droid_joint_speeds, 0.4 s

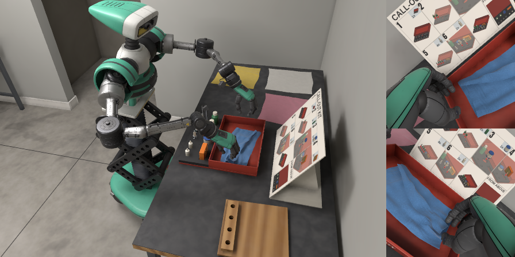R joints 70 72 -65 103 69 -52 28, 571 -310 73, 5 10 -99, 99 12 6, 20, tips 15 29 124, 21 64 125, 4 64 125, -12 64 121, -27 66 110. L joints 89 15 -79 80 52 -71 58, 607 -63 107, 0 -9 -100, -98 19 -2, 29, tips 15 -25 125, 21 -69 125, 4 -69 125, -12 -70 121, -28 -72 110. Torso joints 233. Base. Camera 722 -1254 975, -23 74 -63, 96 26 -5

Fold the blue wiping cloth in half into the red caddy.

[-0.06, 0.05, -0.01, 0.12, -0.10, 0.13, 0.09, 0.92, 0.000, 0.008, 0.000, 0.000, -0.011, 0.000, 0.000, -0.010, 0.000, 0.000, -0.011, 0.000, 0.000, -0.005, 0.000, -0.06, -0.03, -0.05, 0.04, -0.19, 0.10, 0.14, 0.92, 0.003, -0.033, -0.007, 0.000, 0.024, -0.002, 0.000, 0.016, -0.002, 0.000, 0.024, 0.000, 0.002, 0.022, 0.000, 0.000, 0.000, 0.000, 0.000]
